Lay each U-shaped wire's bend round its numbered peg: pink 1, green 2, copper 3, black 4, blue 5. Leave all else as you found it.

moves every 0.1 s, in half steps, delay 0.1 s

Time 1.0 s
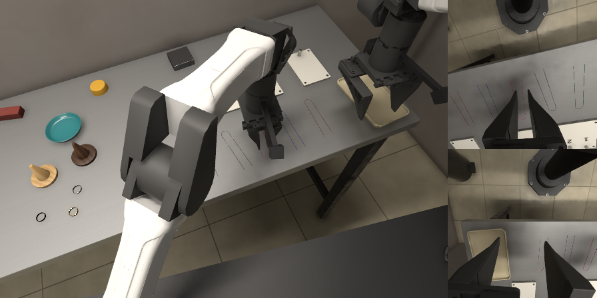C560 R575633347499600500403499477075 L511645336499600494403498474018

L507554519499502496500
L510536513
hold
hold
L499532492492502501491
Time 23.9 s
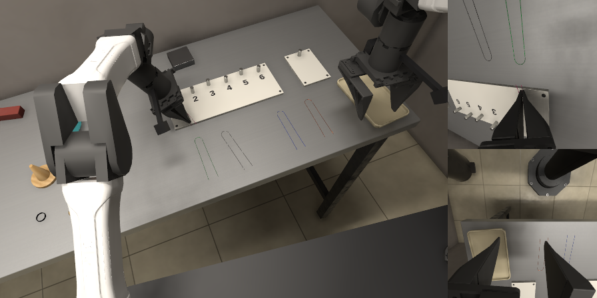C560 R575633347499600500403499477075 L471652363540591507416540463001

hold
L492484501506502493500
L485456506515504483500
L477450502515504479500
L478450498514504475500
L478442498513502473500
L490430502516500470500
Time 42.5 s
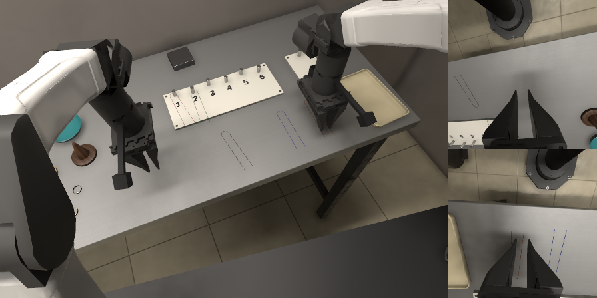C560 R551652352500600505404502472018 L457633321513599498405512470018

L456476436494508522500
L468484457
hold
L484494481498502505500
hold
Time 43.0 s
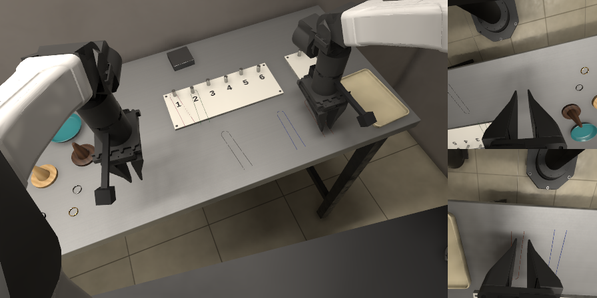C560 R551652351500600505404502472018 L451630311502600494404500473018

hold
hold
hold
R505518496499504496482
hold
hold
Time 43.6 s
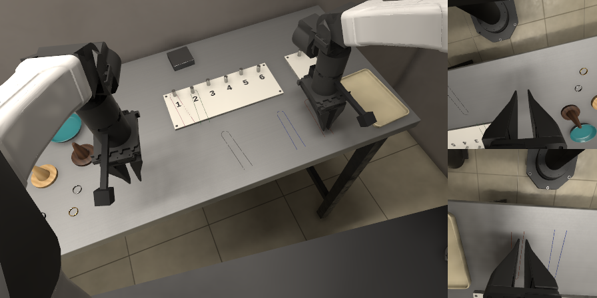C560 R551652352500600505404502473000 L450630311502600494404500473018

hold
R502524495497504497509
R500534494
R500542494
R501548491497502497500
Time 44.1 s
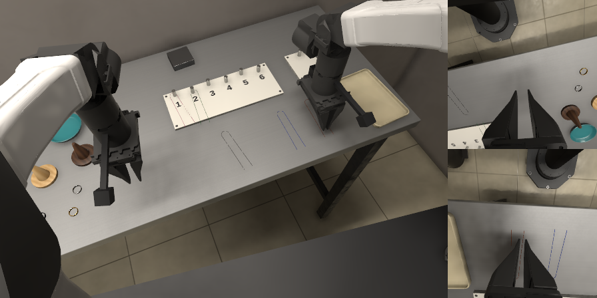C560 R551652352500600505404502473008 L450630311502600494404500473018

R502546489
R503540490
R502534493
R502532495497502499500
R502530493
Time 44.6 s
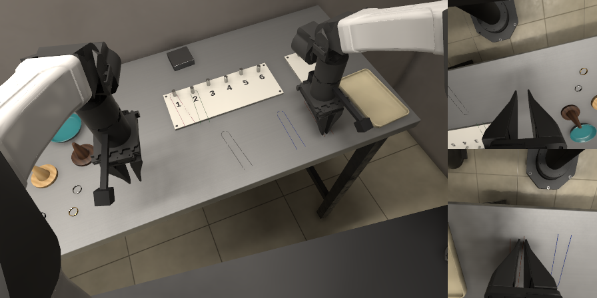C560 R551656351500600505404502473008 L450630311502600494404500473018

hold
R502530493
hold
hold
R502530493495500498497
hold
R506530493
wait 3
R502482495494498507500
R496440495494496517500
R476416499489496528500
R453402506489498537500
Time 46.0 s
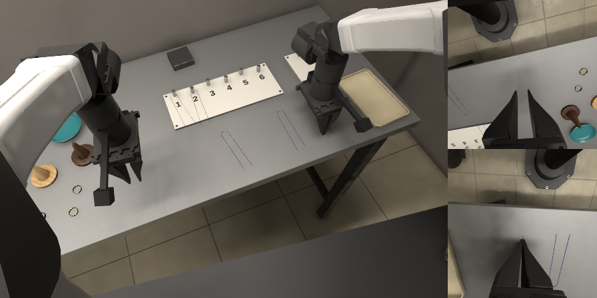C560 R551656351499600503404500473001 L450630311502600494404500473018

R425418517487506544500
R405450520484510547500
R389472518484506552500
R376488518484502552500
R377500516481500550500
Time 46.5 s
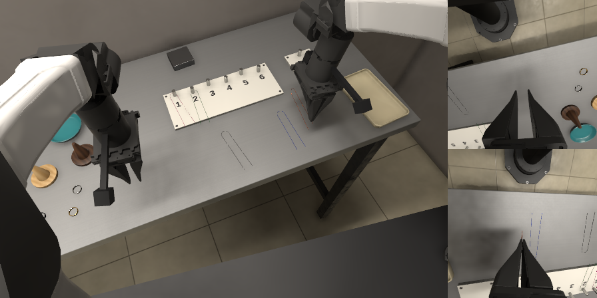C560 R541644354478597499406478474001 L450630311502600494404500473018

R381498514481502550500
R382490516482502552500
R380484517484502553500
R379484520484502553500
R380486521484502553500
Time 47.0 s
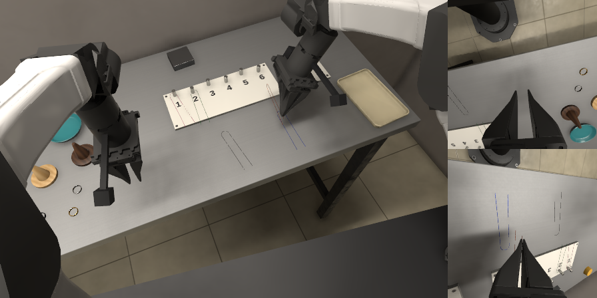C560 R523644358454588491415453477001 L450630311502600494404500473018

R380490521482500552500
R381490521482500552500
R385492519481500550500
R389492518482502548500
R397502523485504538500
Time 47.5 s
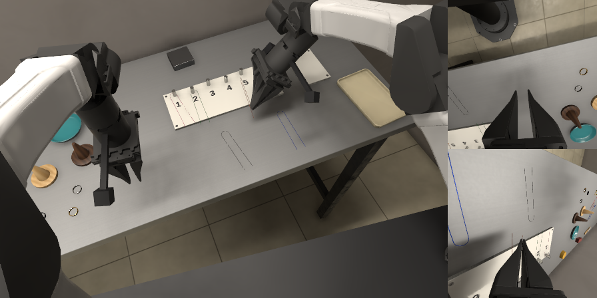C560 R506642362432572486430431482001 L450630311502600494404500473018

R407510532488506529500
R425518538492506518500
R443522535493506509500
R463522521
R479520506
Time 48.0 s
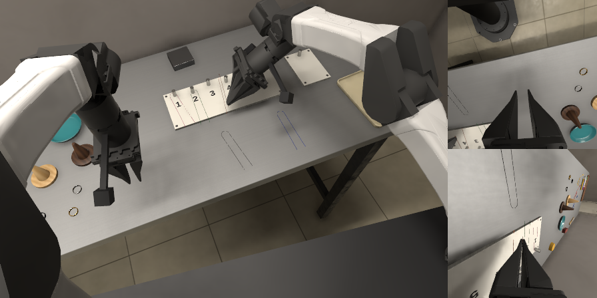C560 R492643368421560486441420485001 L450630311502600494404500473018

hold
hold
hold
hold
hold
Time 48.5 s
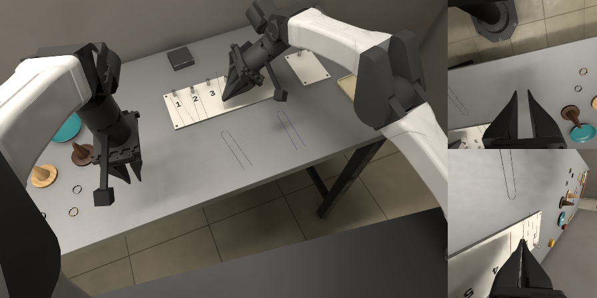C560 R490644370421560487442420486001 L450630311502600494404500473018

hold
hold
R483516485
R473518480492498501500
R463522478
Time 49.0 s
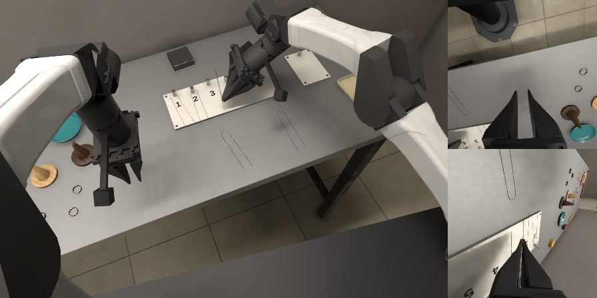C560 R490644370421560487442420487001 L450630311502600494404500473018

R456528476
R453534484497500497500
R457540493500502494500
R469542493497504488500
R487544488493504483500
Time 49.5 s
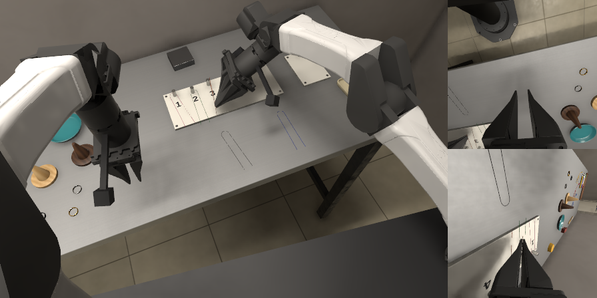C560 R484645367421559485442419486001 L450630311502600494404500473018

R499544486493504481500
R503540490495504483500
R503542492500500485500
R502544495505496485500
R500544494506496487500
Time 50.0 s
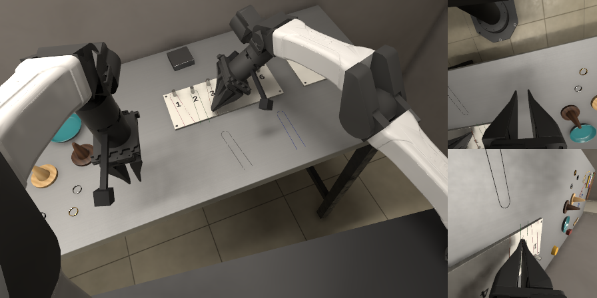C560 R483648366424563486438422487001 L450630311502600494404500473018

R499544492504496488500
hold
hold
R500530494
hold
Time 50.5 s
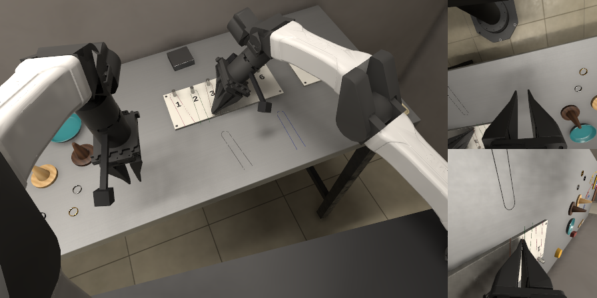C560 R482650366426566487436425484001 L450630311502600494404500473018

R500528494
hold
hold
R500500500500500500500
hold
hold
hold
R499502498500500500509
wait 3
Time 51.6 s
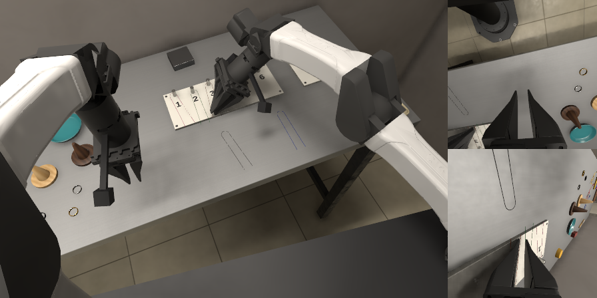C560 R482650367426566487436425485010 L450630311502600494404500473018

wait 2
R494468507510498505500
R494436511520498512500
R516412502521498515500
R548392490522498513490
R583388481525500503500
R612400478528502489500 L500494494499500503482
R634430475524502473500 L526506518501490504500
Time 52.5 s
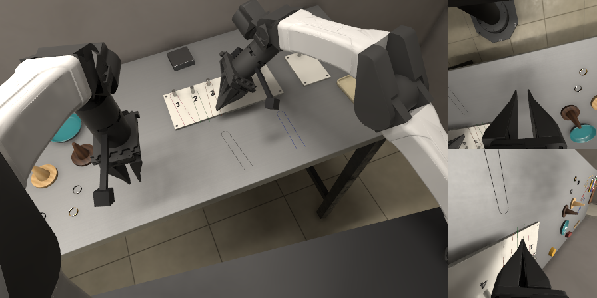C560 R490644361427567487435426484000 L450630311502600494404500473016

R647466468516502459500 L561518545503480503500
R647490464511502453500 L604528558502472499500
R649502457508500450518 L640536566500468496500
R649500457506500450500 L655540568500466496500
R647494460509500451500 L658538563499464498518
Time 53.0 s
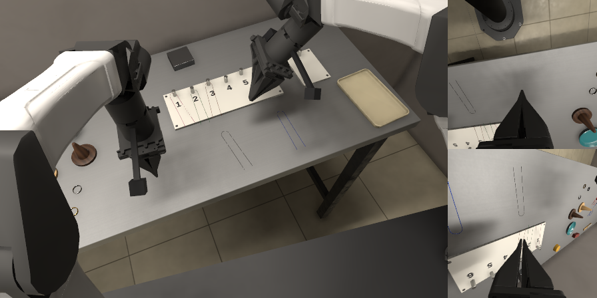C560 R512637356441580494422441481013 L462633316501600493406499467000

R648484466511500453500 L657536557496464501500
R646478467514500454500 L653536552493464503500
R645478465512498454500 L655540551493464503500
R646480462511498453500 L651544551493466503500
R648484461510498453500 L639554547494472502500
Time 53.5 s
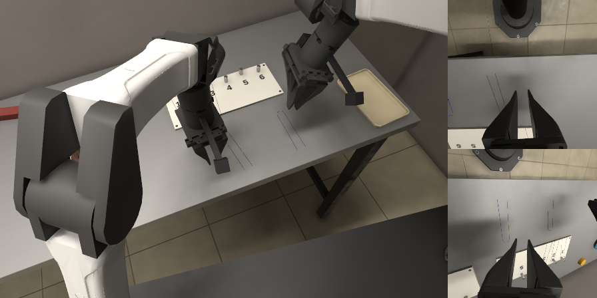C560 R534635350461592499410462480018 L489639326501600492411498455018

R649488459509498451500 L618564544496478501500
R651486458507498452500 L583570532497484499500
R649484459507498452500 L550568519497490499500
R639482461508498454500 L527552513
R627484463507498458500
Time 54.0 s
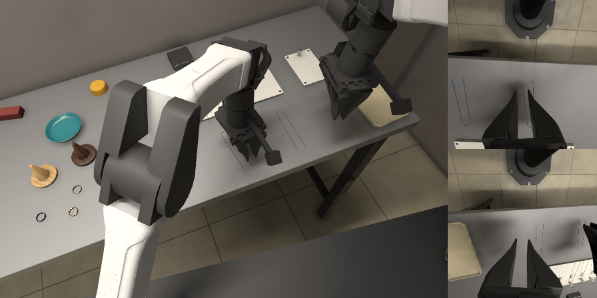C560 R556633344485599503403485480018 L506649332501600491415496448018

R603486466505498468500 L511520513503496497500
R579488471504498477500
R553490481
R532492489503498490500
hold
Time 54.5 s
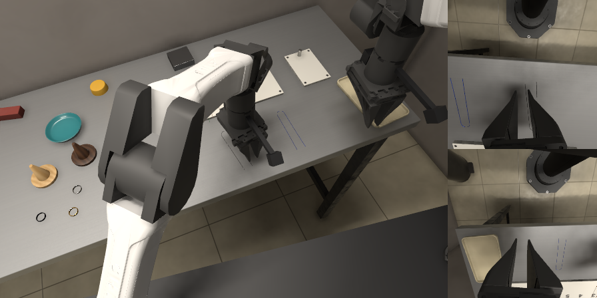C560 R570632340499600505402500481018 L507651334501600492415497447018

L506512504
hold
hold
R512494493 L501522508499496498491
L498530511499494498500
L496536512497494499500
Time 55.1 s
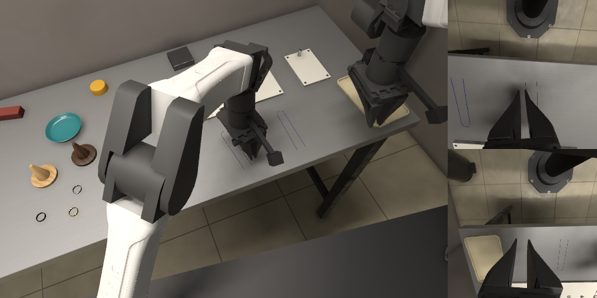C560 R571632340501600506402502481018 L507651334501600492415497447008

L493540509496494500500
L491542504
L492538501492494501500
L495534498
L496534495492496501500
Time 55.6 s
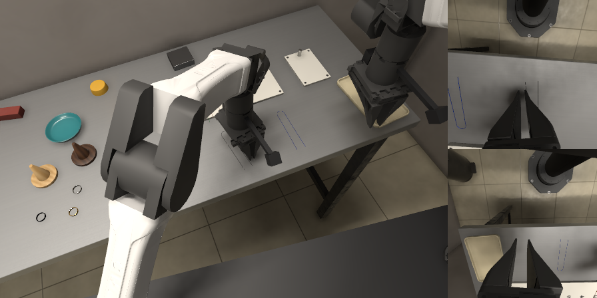C560 R571632340501600506402502481018 L506654335501600492416497446008

L498534494
L498534494
hold
L499528496494496500500
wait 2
L500498506501496497500
L502472516509498496500
L499464520512496497500
L495466521
L490478519510496503500
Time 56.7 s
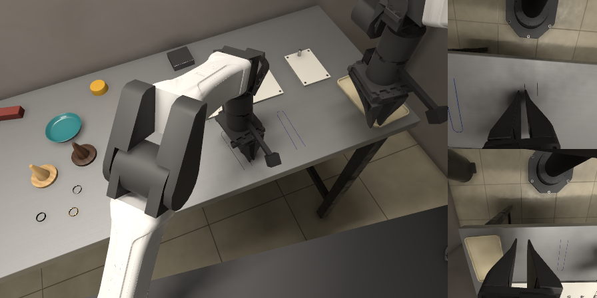C560 R571632340501600506402502481018 L506655335501600491416496446008

L485492517506496504500
L483508511502496506500
L483520507500496506500
L484526504498496507500
L487530501496498506500
